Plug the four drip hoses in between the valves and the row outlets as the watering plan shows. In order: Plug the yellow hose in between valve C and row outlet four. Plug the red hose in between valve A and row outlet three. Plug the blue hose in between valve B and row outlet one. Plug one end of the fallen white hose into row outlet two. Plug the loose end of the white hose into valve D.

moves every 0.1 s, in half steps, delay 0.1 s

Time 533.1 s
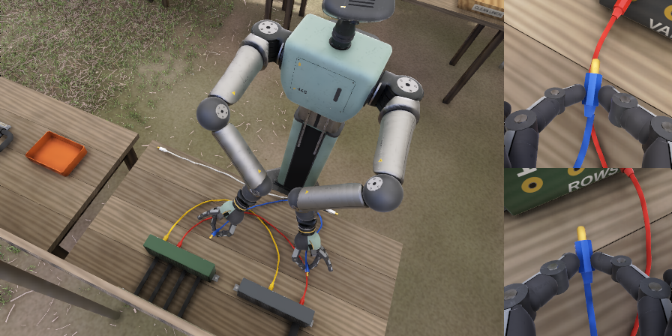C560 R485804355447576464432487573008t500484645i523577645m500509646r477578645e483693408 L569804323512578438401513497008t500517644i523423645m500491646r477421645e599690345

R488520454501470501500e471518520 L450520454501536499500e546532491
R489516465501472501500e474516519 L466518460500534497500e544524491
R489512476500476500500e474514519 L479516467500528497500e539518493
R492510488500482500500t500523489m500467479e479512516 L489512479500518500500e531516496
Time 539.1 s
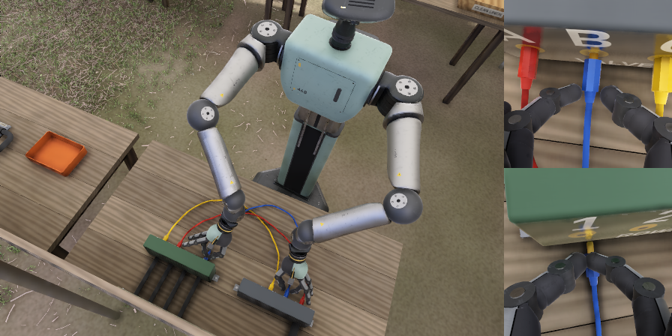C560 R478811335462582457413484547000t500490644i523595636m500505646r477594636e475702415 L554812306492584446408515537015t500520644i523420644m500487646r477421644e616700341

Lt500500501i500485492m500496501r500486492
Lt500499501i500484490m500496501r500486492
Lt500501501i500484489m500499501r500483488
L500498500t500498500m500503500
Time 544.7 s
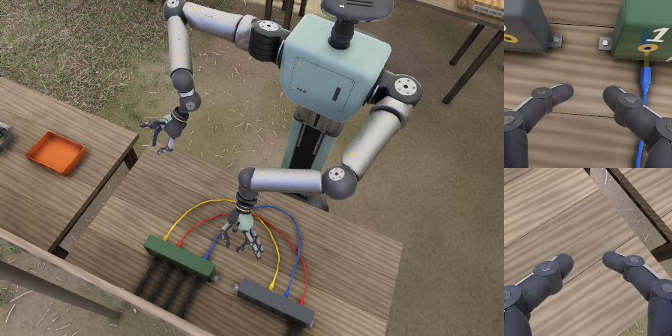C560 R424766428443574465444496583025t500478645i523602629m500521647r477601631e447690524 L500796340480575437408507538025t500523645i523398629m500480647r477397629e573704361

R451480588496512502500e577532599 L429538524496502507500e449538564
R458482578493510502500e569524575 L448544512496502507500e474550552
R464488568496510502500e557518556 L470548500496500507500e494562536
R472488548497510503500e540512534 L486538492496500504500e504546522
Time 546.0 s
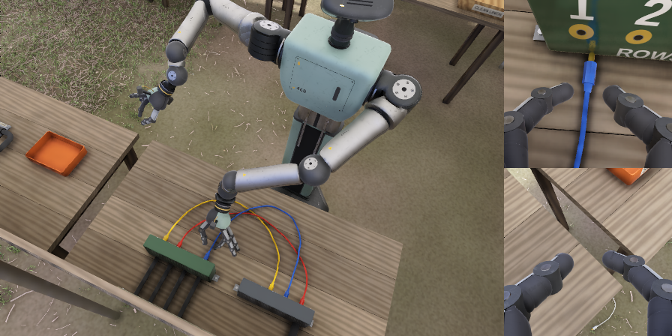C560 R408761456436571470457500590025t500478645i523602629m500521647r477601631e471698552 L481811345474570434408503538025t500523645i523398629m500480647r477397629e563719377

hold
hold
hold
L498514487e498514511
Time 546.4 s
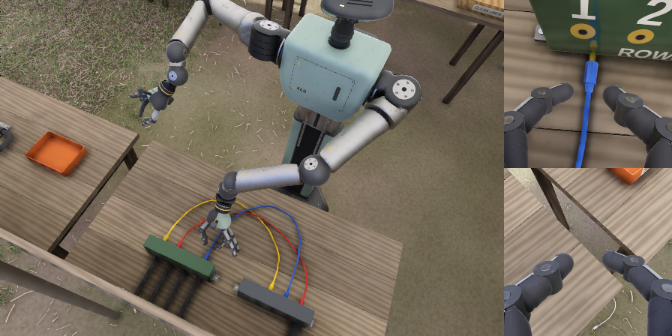C560 R408761456436571470457500590025t500478645i523602629m500521647r477601631e471698552 L481811345474570434408503538025t500523645i523398629m500480647r477397629e564719377

L492532473e497530524
L490540469501498501500e496536534
L492540473e495536541
L497532483e493528537
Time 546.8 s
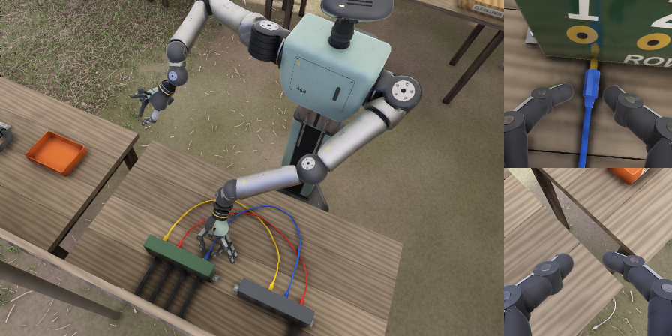C560 R408761456436571470457500590025t500478645i523602629m500521647r477601631e470698552 L479819339475571434407502537025t500523645i523398629m500480647r477397629e563724381

L501520493e494520527
L503508500
Lr500499499
hold
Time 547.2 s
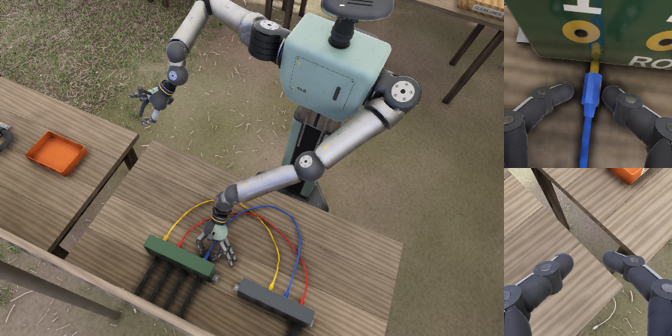C560 R408761456436571469457500590025t500478645i523602629m500521647r477601631e470698552 L478822338475571434407502537024t500522644i523398629m500480647r477397629e562729386

L504502501r500499499
Lt500500501m500502500r500501500
L504506501t500497501m500505500
L506508500t500496501m500505500
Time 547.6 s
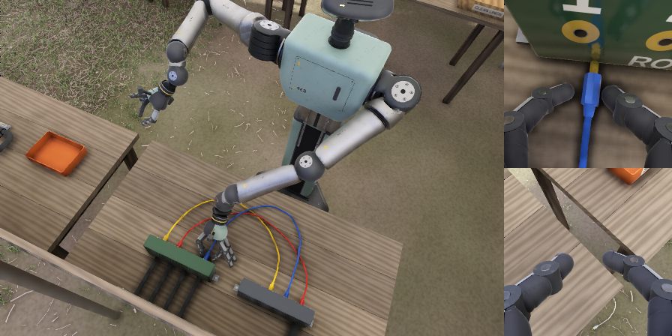C560 R408761456436571470457500590025t500478645i523602629m500521647r477601631e470698552 L478822338474571434407502538023t500521644i523398629m500481647r477398630e562729386

Lt500496500m500505500r500499499
Lt500495500m500505500
Lt500495500m500505500
Lt500495500m500505500
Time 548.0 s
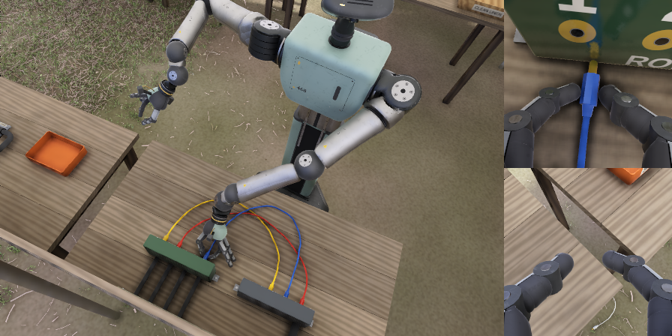C560 R408761456436571469457500590025t500478645i523602629m500521647r477601631e470698552 L477822338474570434407501538014t500519645i523398629m500486647r477398630e562729387

L510510498t500499499m500502499
L510508498t500490496i500503503m500515493r500501501e503510506
L513502504500498494500t500480491i500506505m500528484r500504503e504508501
L516492509500498492500t500474487i500506505m500535478r500507506e503502497
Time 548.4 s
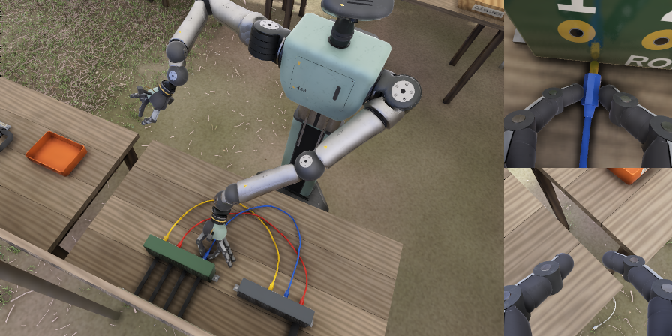C560 R408761456436571469457500590025t500478645i523602629m500521647r477601631e470698552 L477822338475570434407502538010t500518645i523399630m500490646r477399631e563729387

L515478516498498490500i500506505m500533479r500507506e505498491
L515462516497496492500t500475487i500506505r500506504e505492486
L516456515498496490500t500481491i500507505m500527485r500505504e501488487
L514454508497498489500t500485494i500507505m500521490r500505503
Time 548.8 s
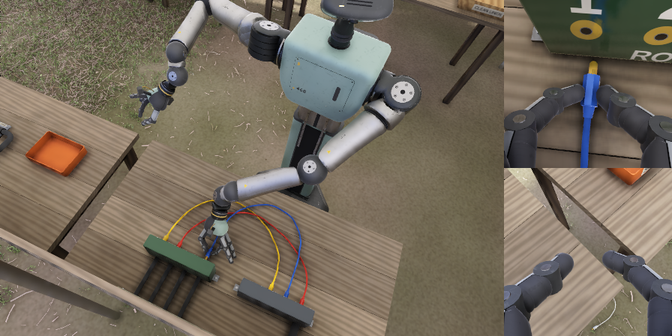C560 R408761456436571470457500590025t500478645i523602629m500521647r477601631e470698552 L480817341481571432407509536008t500516644i523406636m500490646r477409638e564729383

L513466501497498492500t500483492m500524487r500506503
L510478498497498494500t500488495i500505503m500517492r500505503
L507488498498498496500t500489496i500503502m500516493r500505503
Lr500505503
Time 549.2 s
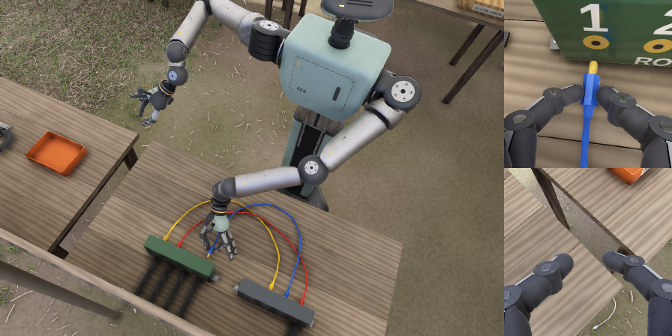C560 R408761456436571470457500590025t500478645i523602629m500521647r477601631e470698552 L482811341486571431407515534009t500516644i523413641m500489646r477415642e564726381

Li500502501r500503501
Li500500499
Li500500499r500501500
Li500502501r500503501e503508503
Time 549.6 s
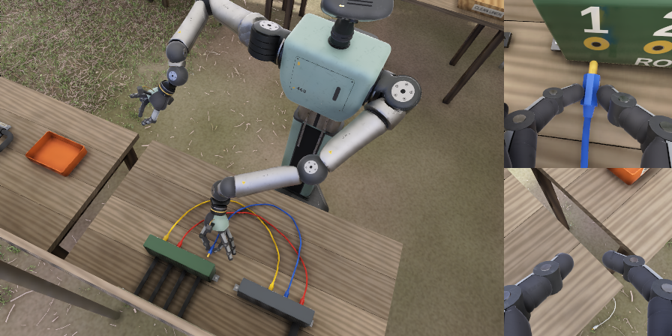C560 R408761456436571470457500590025t500478645i523602629m500521647r477601631e471698552 L482811341486571431407516534009t500517644i523415642m500489646r477419644e564726382

Li500506503r500504502e508514500
L504500498e508514500
L500500492504500498500e502506504
L495500485507500498500i500503501e493498510
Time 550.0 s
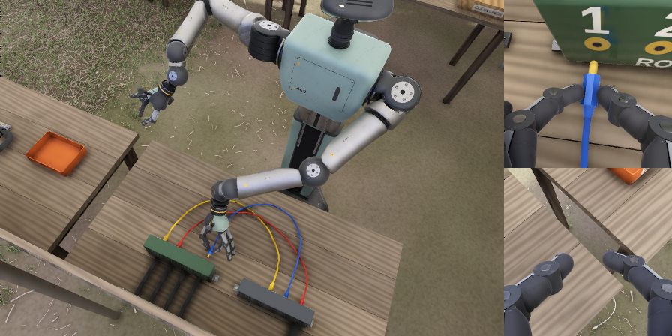C560 R408761456436571470457500590025t500478645i523602629m500521647r477601631e470698552 L482811341487571431407516534009t500517644i523420644m500489646r477422645e566728381

L494500483506500500500
L495498485503500500500
L497496486
L500496489
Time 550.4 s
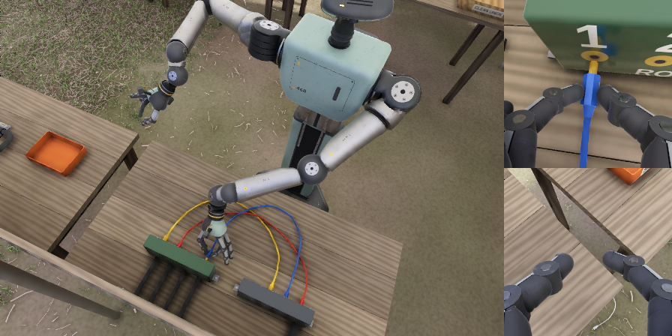C560 R408761456436571470457500590025t500478645i523602629m500521647r477601631e471698552 L480811337488574434407516534009t500517644i523422645m500489646r477423646e564728383

L500498492
L500498494
L501496496
Lt500486494m500520490
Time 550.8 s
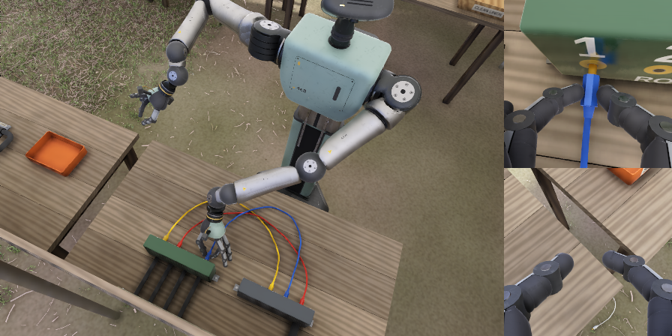C560 R408761456436571470457500590025t500478645i523602629m500521647r477601631e471698552 L479811335488574434407516535009t500516644i523422645m500489646r477423646e563727384

L503498494t500483493m500523488
L501498493t500481491m500527485
L501496490t500479490m500530483
L500494489t500477489m500533480
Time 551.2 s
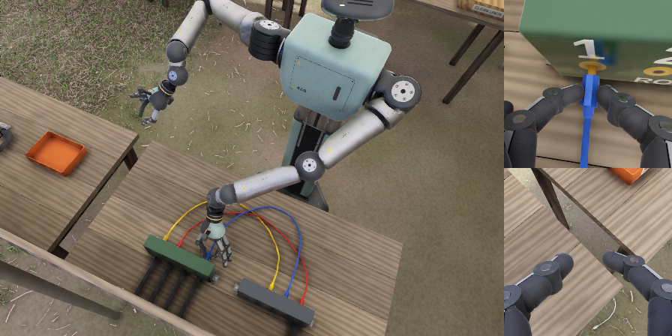C560 R408761456436571470457500590025t500478645i523602629m500521647r477601631e470698552 L479811335488574434408516535008t500516644i523422645m500490646r477423646e562726385

L499494486t500476488m500535478
L499496483
hold
L502496489
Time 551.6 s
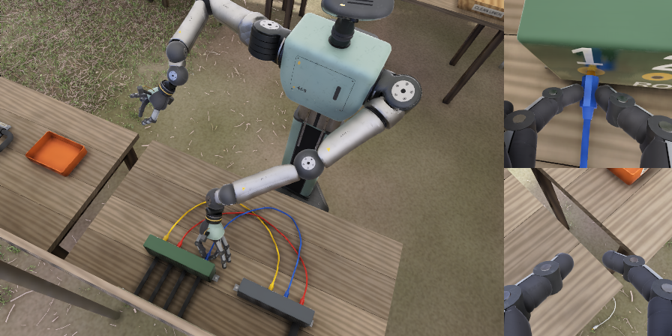C560 R408761456436571469457500590025t500478645i523602629m500521647r477601631e470698552 L478811334488574434408516535008t500515644i523422645m500489646r477423646e561726386

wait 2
L502496491t500483492m500526486
L504496493t500495498m500508497
L504496496t500501500m500500501
L507496498m500499500
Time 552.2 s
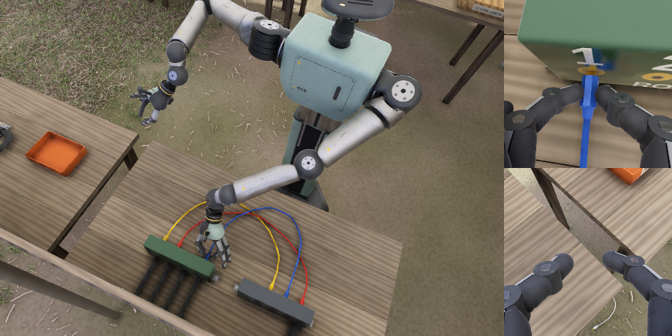C560 R408761456436571470457500590025t500478645i523602629m500521647r477601631e470698552 L478811334488574434408516535009t500515644i523422645m500489646r477423646e561726386

L510500510500502500500t500501500
L514502521500506500500t500501500
L517504526500508500500t500502500m500499500
L515506525500506500500
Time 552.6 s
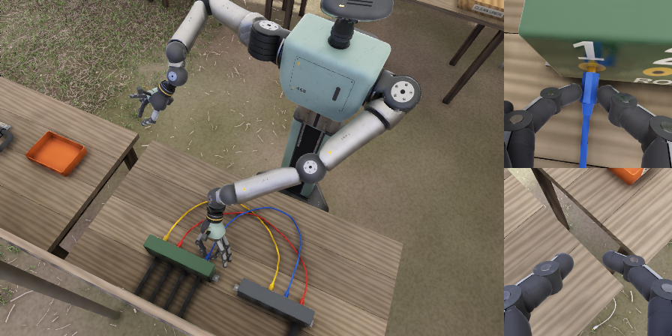C560 R408761456436571470457500590025t500478645i523602629m500521647r477601631e470698552 L479811335486574434408516536012t500517644i523422645m500487646r477423646e564727383

L510504515500504500500
Li500491495m500497500r500491495
Li500486492r500486492
Li500486492m500497500r500486492
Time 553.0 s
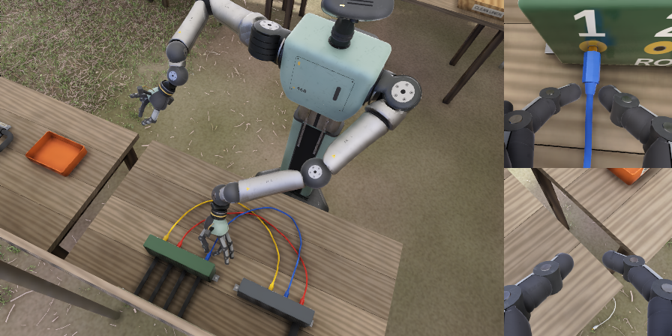C560 R408761456436571470457500590025t500478645i523602629m500521647r477601631e471698552 L481813339484574434410516540015t500518644i523421644m500486646r477421645e567728380

L503498500t500500501i500482488m500502500r500482487
L503500500t500497501m500504500
L501500499r500491493
Lt500495500m500505500
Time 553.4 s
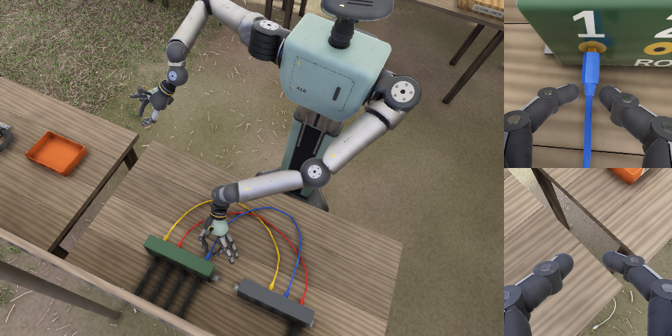C560 R408761456436571470457500590025t500478645i523602629m500521647r477601631e471698552 L481813339484574434410516540015t500518645i523400631m500486646r477401632e566728380

Lt500495500m500505500
Lt500495500m500505500
Lt500495500m500500499
L501496493t500484492i500501501m500524487r500503502
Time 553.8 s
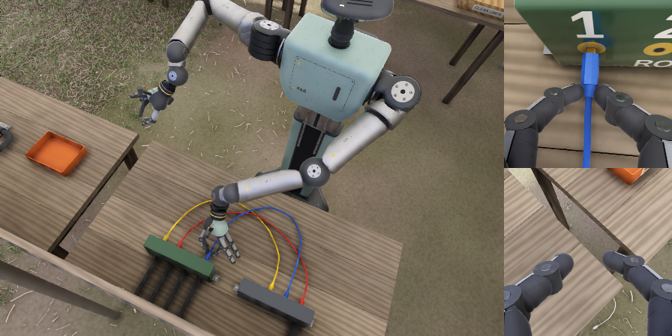C560 R408761456436571470457500590025t500478645i523602629m500521647r477601631e471698552 L481813338484574435410516540006t500514645i523398629m500490647r477397629e566728381

L497496483t500468480i500504503m500545466r500506505
L498490473t500460468i500507506m500554445r500506505
L497484462i500506505m500554446r500506505
L498486452t500462470i500506505m500554447r500506505
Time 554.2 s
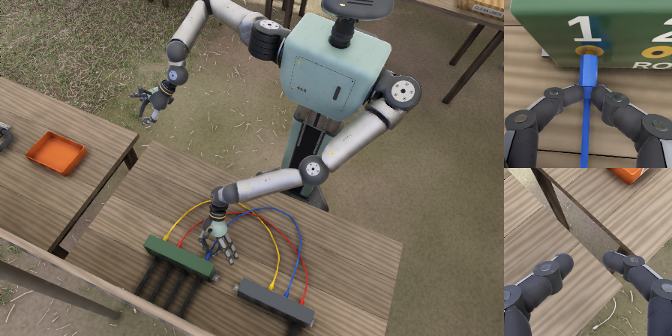C560 R408761457436571469457500590025t500478645i523602629m500521647r477601631e470698552 L480813338484574435410516540002t500510644i523401633m500491645r477402633e565727381

L498488449t500463471i500506505r500507505
L499486450i500506504r500507504
L500486453r500507504
L503490467i500504502r500507504
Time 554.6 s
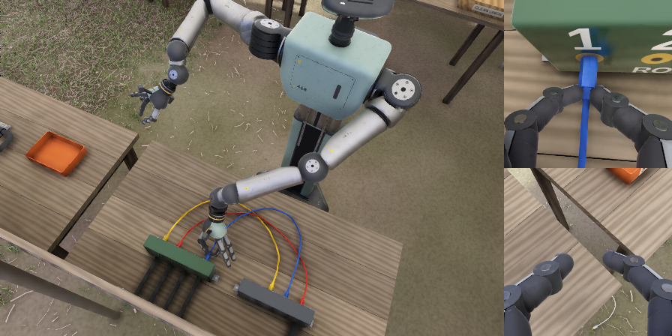C560 R409761457436571469457500590025t500478645i523602629m500521647r477601631e470698552 L479812337484575436410516541001t500509643i523409638m500490645r477410639e564726382

L505494483i500505503r500507504
L505496494i500505503r500507504
L507498501i500505503
L507498504
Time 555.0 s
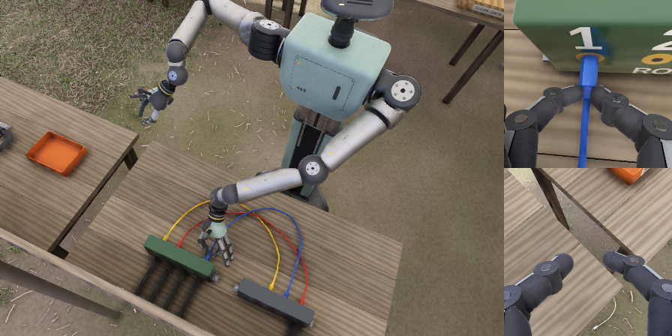C560 R408761456436571469457500590025t500478645i523602629m500521647r477601631e470698552 L480812337484575435410516540001t500510643i523414642m500490645r477418643e565727381

L507498504
hold
hold
hold
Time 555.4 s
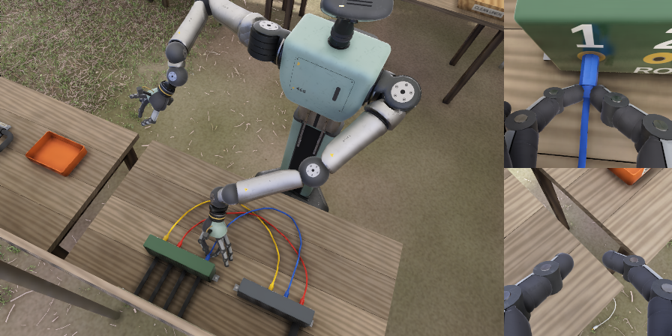C560 R408761456436571470457500590025t500478645i523602629m500521647r477601631e470698552 L480812337484574434409516539001t500510643i523417643m500491645r477421645e565727381

hold
L504496504t500463472m500553448
L504496501t500472481i500495497m500544465r500494497
Lt500494496i500486491m500517491r500484490
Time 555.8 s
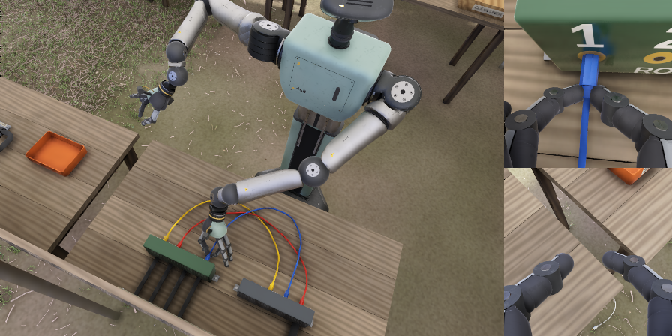C560 R408761456436571470457500590025t500478645i523602629m500521647r477601631e471698552 L480813337484574434409516539001t500510643i523417643m500491645r477421645e565727381

L504494504t500510501i500485490m500492500r500483489
L506484508t500512501i500489492m500488501r500487491
L510470515501498501500t500512501i500493494m500486501r500489492
L518454522501496501500t500507501i500494495m500492501
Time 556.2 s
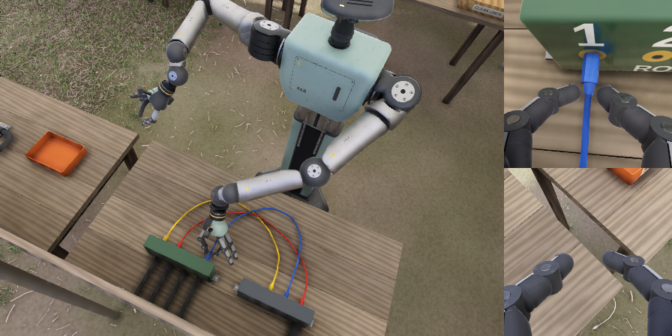C560 R408761456436571470457500590025t500478645i523602629m500521647r477601631e471698552 L481810338484574435409516540017t500519644i523402634m500483646r477403634e566727380

L527442530501494501500t500502501m500498501e523508478
L541432538501488501500e531524485
L555426543501486501500t500499500m500501500e533544503
L570432543500484500500e542582531
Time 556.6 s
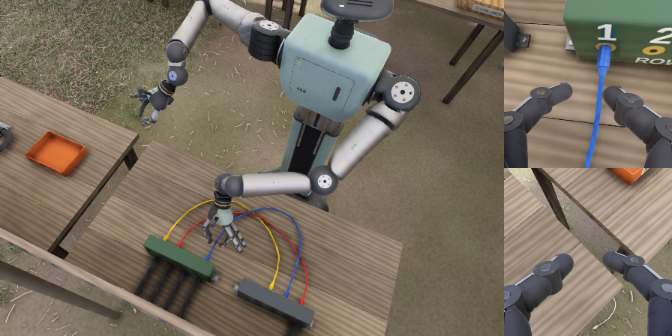C560 R408761456436571469457500590025t500478645i523602629m500521647r477601631e471698552 L487797345487575435407514534026t500523645i523397629m500479647r477398630e572729374

L582448535499484501500e562612560
L600470522499482501500e578612566
L611484513500480500500e582592562
L612494511500480500500e582570546
